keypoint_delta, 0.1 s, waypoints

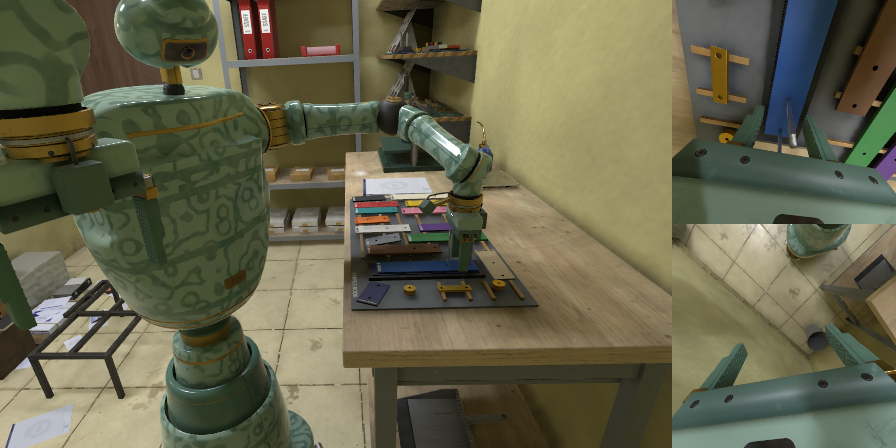R -232 180 312, 0 100 0, 56 0 83, 110. L 254 423 759, 0 100 1, 4 -1 100, 54. Base. Camera 463, -2 40 92, 100 5 0

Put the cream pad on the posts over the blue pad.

R499500500 L500467499500499501502499501 B500500500
